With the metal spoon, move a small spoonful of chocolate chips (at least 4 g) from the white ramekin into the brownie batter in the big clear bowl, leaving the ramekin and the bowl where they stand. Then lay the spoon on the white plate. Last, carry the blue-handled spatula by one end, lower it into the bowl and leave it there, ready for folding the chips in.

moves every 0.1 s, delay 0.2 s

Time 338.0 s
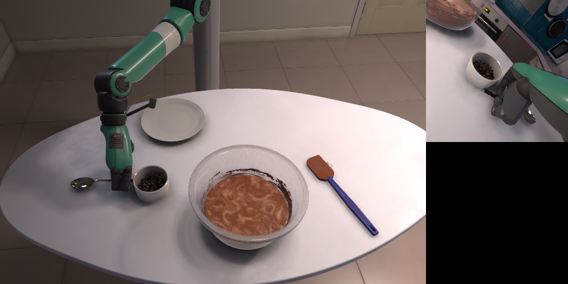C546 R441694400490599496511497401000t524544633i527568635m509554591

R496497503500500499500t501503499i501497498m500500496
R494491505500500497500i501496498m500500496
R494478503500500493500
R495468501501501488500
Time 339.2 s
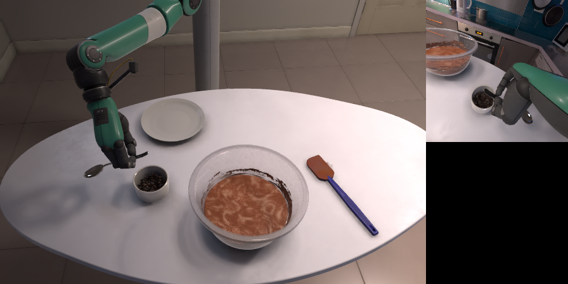C546 R452667398531595499503498400000t525543633i528567635m509555584

R529476491500505482500
R527478492500504482500
R524479494500504482500
R521480495499504482500
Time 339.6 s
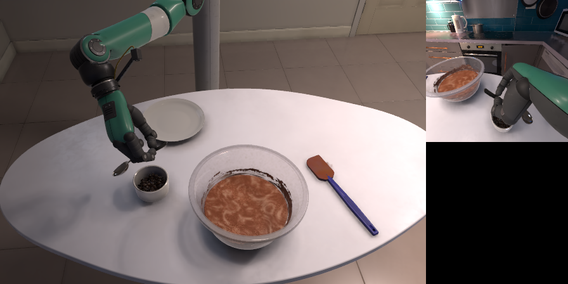C546 R467656393555583496495499400000t525543633i528567635m509555584

R518481496498504482500
R515482496498504482500
R512485498499504484500
R510489499499503486500
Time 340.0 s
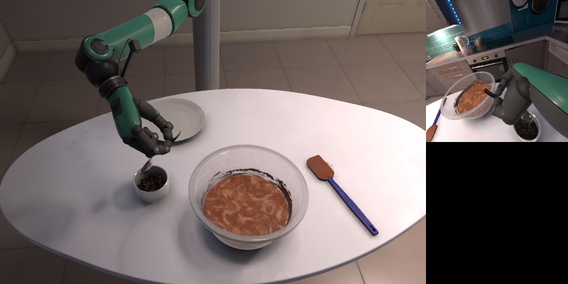C546 R478646390575565491488500401000t525543633i528567635m509555584

R507492499498502490500
R503495500499501493500
R501498500
hold
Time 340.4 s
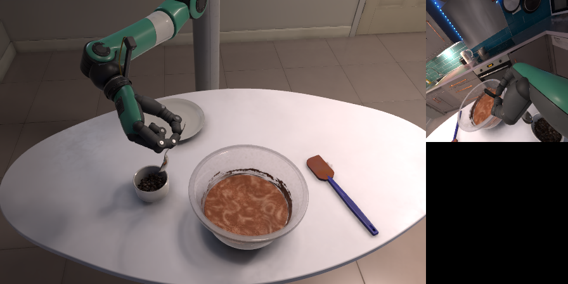C546 R483640389587547486484501401000t525543633i528567635m509555584

hold
hold
R498509500
R496519500500501500500
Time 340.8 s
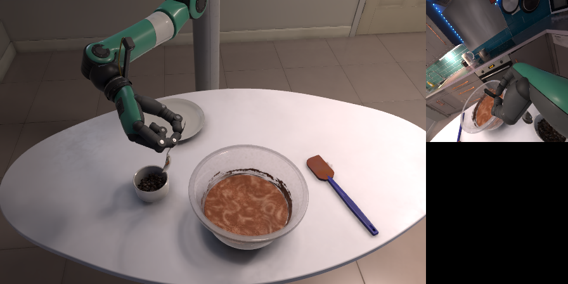C546 R483639389588546486484501401000t525543633i528567635m509555584

R494527501
R492531501500501500500
R493530500
R496526500501501501500
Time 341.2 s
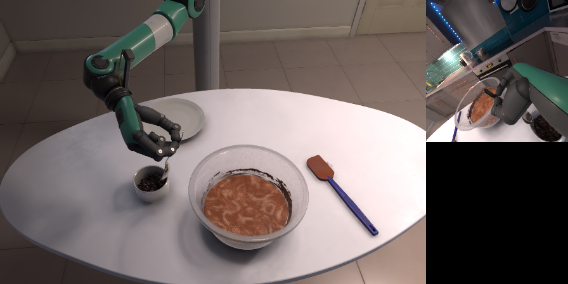C546 R481650389588545485483501401000t525543633i528567635m509555584

R500521500501500504500
R503516499501499506500
R506511500501497509500
R508509502502495512500
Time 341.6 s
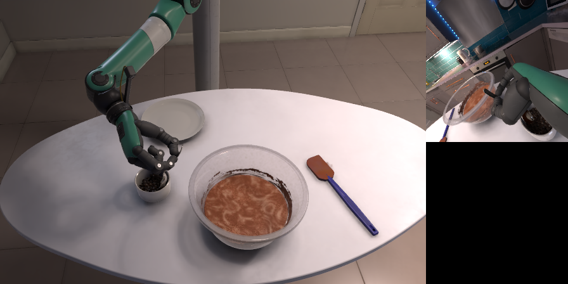C546 R480659389587548486483502401000t525543633i528567635m509555584

R509508503502495512500
R508508503501495512500
R507509504501495512500
R506508503501495511500
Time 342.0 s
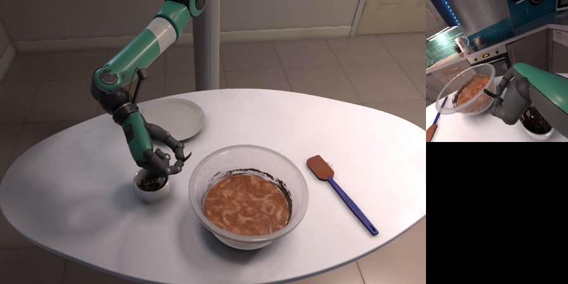C546 R483664391578562493489502401000t525543633i528567635m509555584

R505508503500496510500
R505509503500496510500
R504509503501496510500
R503507502500497509500
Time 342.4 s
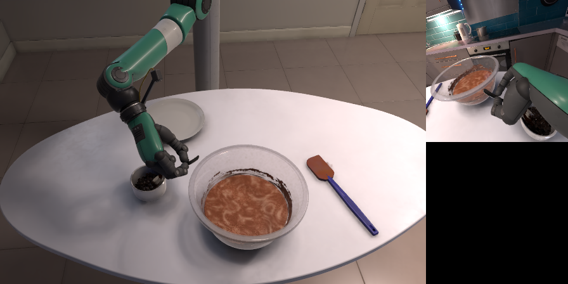C546 R485669392566575498496501400000t525543633i528567635m509555584

R502506502500497508500
R502507503500497508500
R501506502500497507500t500505499i500496498m500500498
R500507503500497507500
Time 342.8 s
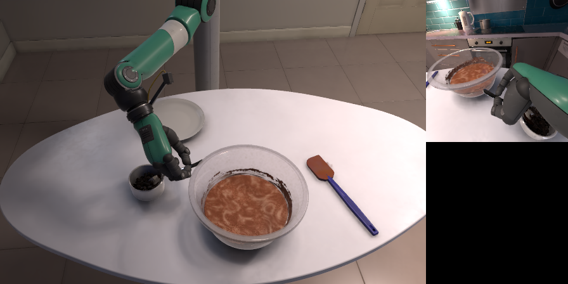C546 R485672393556583502501501400000t525543633i528567635m509555584

R499505502499498507500t500506498i501495497m500500497
R500505502499498506500
R500505501500498505500m500501497
R499504501500498505500
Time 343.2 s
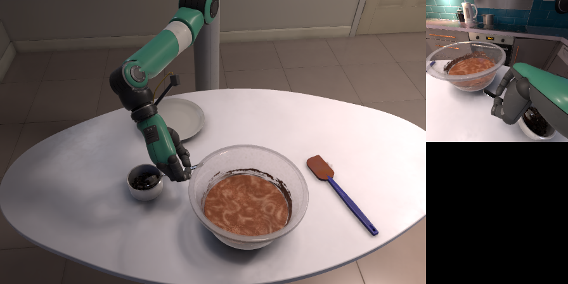C546 R485675395546589503504501400000t525544634i527567635m509555582

R498503501500498504500
R499502501500498503500
R499502501500498503500
R499502502499498504500
